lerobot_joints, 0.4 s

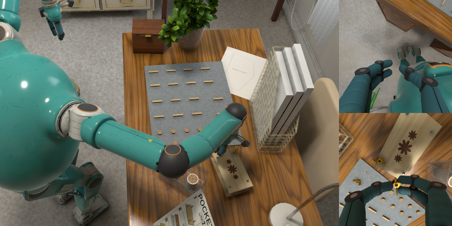R joints 84 107 -72 90 -75 76 -3, 443 -552 108, 0 -1 -100, -99 -12 0, 8, tips 0 -13 129, 12 13 131, -12 11 130. L joints 132 74 -52 137 -43 100 -3, 253 149 321, 0 0 -100, -26 -97 0, 14, tips 0 16 146, 12 -14 147, -12 -14 147. Torso joints 395. Base. Camera -173 -789 1271, 42 35 -84, 70 -71 5
{"right_j1.pos": 83.7, "right_j2.pos": 106.8, "right_j3.pos": -72.2, "right_j4.pos": 90.4, "right_j5.pos": -74.9, "right_j6.pos": 75.8, "right_j7.pos": -2.5, "right_grip.pos": 6, "right_thumb_x.pos": 0.0, "right_thumb_y.pos": -13.1, "right_thumb_z.pos": 129.4, "right_index_x.pos": 11.5, "right_index_y.pos": 13.1, "right_index_z.pos": 131.1, "right_middle_x.pos": -11.5, "right_middle_y.pos": 11.1, "right_middle_z.pos": 130.3, "left_j1.pos": 132.5, "left_j2.pos": 74.1, "left_j3.pos": -51.6, "left_j4.pos": 136.8, "left_j5.pos": -42.7, "left_j6.pos": 99.7, "left_j7.pos": -3.2, "left_grip.pos": 11, "left_thumb_x.pos": 0.0, "left_thumb_y.pos": 16.2, "left_thumb_z.pos": 145.6, "left_index_x.pos": 11.5, "left_index_y.pos": -14.4, "left_index_z.pos": 146.6, "left_middle_x.pos": -11.5, "left_middle_y.pos": -14.4, "left_middle_z.pos": 146.6, "t1.pos": 395.4, "forward.pos": 0.0, "left.pos": 0.0, "turn_left.pos": 0.0}

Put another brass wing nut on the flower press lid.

{"right_j1.pos": 81.2, "right_j2.pos": 109.3, "right_j3.pos": -72.8, "right_j4.pos": 94.3, "right_j5.pos": -74.0, "right_j6.pos": 72.7, "right_j7.pos": -17.2, "right_grip.pos": 0, "right_thumb_x.pos": 0.0, "right_thumb_y.pos": -10.5, "right_thumb_z.pos": 127.8, "right_index_x.pos": 11.5, "right_index_y.pos": 9.8, "right_index_z.pos": 129.5, "right_middle_x.pos": -11.5, "right_middle_y.pos": 8.8, "right_middle_z.pos": 129.3, "left_j1.pos": 132.5, "left_j2.pos": 74.1, "left_j3.pos": -51.5, "left_j4.pos": 136.9, "left_j5.pos": -42.7, "left_j6.pos": 99.7, "left_j7.pos": -3.2, "left_grip.pos": 11, "left_thumb_x.pos": 0.0, "left_thumb_y.pos": 17.1, "left_thumb_z.pos": 145.8, "left_index_x.pos": 11.5, "left_index_y.pos": -15.5, "left_index_z.pos": 146.5, "left_middle_x.pos": -11.5, "left_middle_y.pos": -15.5, "left_middle_z.pos": 146.5, "t1.pos": 395.4, "forward.pos": 0.0, "left.pos": -0.1, "turn_left.pos": 0.0}
